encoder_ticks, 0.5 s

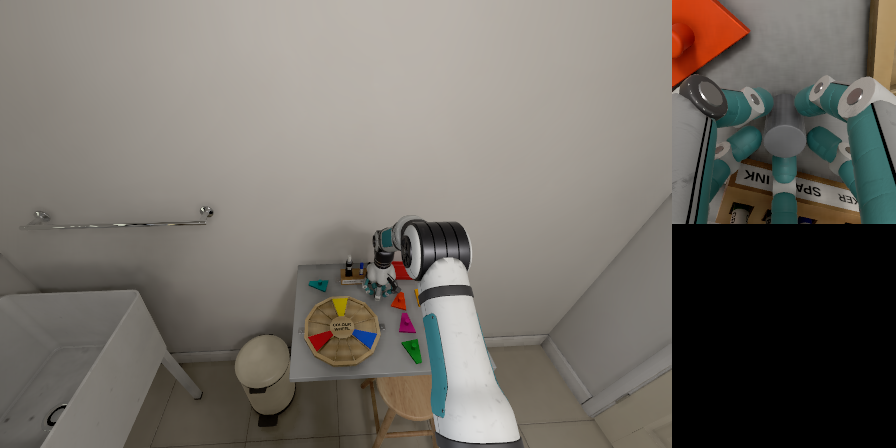R joints -2 57 78 0 46 -57, 694 18 813, 0 0 -100, 52 86 0, 34, tips 0 -25 147, 24 -8 146, 15 20 146, -14 20 146, -23 -8 147. Torso joints 691. Base. Camera 30 186 1651, 79 -1 -61, -1 -100 0
2030,2691,2933,2048,2568,1396,34,0,-25,147,24,-8,146,15,20,146,-14,20,146,-23,-8,147,691,0,0,2048

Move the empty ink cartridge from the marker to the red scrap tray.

2030,2650,2946,2048,2596,1421,35,0,-25,146,24,-8,147,15,21,146,-14,20,146,-23,-7,147,692,0,0,2048
